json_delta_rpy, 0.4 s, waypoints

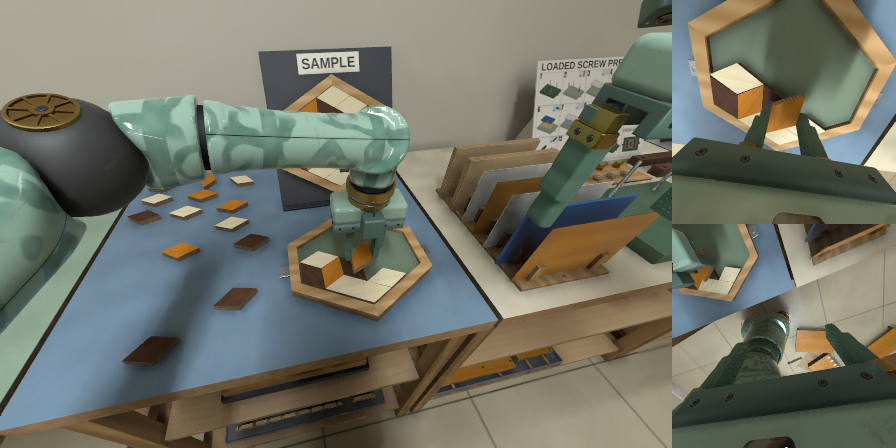R 379 -257 280, 0 0 -100, 0 -100 0, 110. L 527 -74 67, 0 2 -100, 7 -100 -2, 37. Base. Camera 221 -6 422, 73 -5 -68, -7 -100 0

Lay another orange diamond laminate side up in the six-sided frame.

{"right": {"position": {"x": 0.0, "y": 0.4, "z": 0.1}}, "left": {"position": {"x": 6.0, "y": -24.4, "z": -8.6}, "rotation": {"roll": -0.5, "pitch": -0.3, "yaw": 4.1}, "grip": 0.00}, "base": {"forward": 0.0, "left": 0.2, "turn_left": 0.0}}
